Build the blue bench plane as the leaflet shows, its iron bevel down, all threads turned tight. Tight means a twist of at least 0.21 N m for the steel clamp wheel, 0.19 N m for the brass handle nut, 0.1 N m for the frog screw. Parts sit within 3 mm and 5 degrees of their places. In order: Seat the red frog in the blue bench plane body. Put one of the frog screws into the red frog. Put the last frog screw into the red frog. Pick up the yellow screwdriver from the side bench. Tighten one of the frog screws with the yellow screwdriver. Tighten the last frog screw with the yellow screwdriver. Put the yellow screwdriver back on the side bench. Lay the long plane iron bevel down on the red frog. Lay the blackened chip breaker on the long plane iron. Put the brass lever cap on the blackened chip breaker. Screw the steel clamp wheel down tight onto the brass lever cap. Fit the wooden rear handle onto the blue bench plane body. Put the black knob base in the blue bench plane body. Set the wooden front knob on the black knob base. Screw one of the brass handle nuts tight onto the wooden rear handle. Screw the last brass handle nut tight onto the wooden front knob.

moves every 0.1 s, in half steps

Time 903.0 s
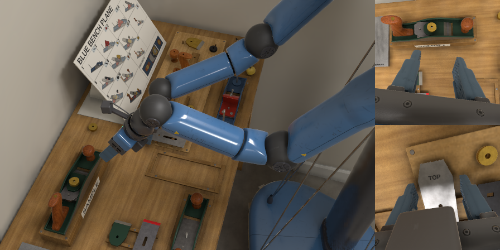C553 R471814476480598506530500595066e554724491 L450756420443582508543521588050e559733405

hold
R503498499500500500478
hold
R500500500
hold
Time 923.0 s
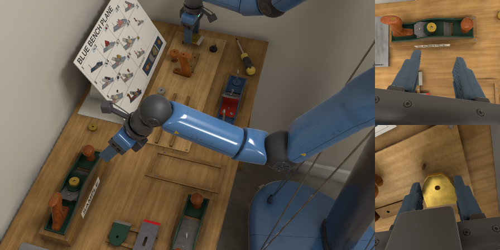C553 R506808586494600500541503591050e571730537 L450756421444582508543521588050e559733405

R522492436504438546500
R527490423511430555500
R536478411518426556500
R543462403523426551500
R549460392519428541500
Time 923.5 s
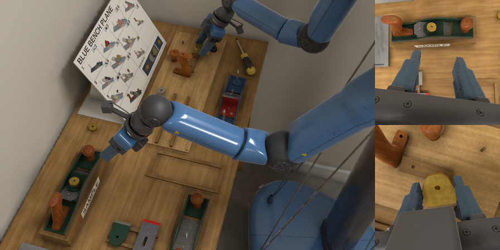C553 R515803564451587492476495597050e602745514 L450756421443582508543521588050e559733405

R554468386512428530500
R558486381500424517500
R563504378488420504500
R572510382476418495500
R579508391471418491500
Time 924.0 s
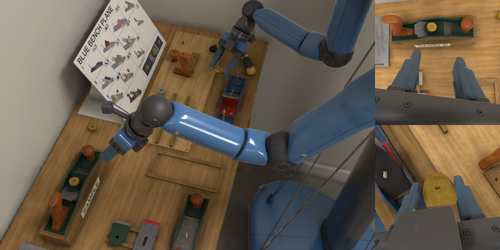C553 R532800531458578453419491558050e613746503 L450756420443582508543521588050e559733405

R564506415475436493500
R540510438482460496500
R519508467490480498500
R506502489
hold
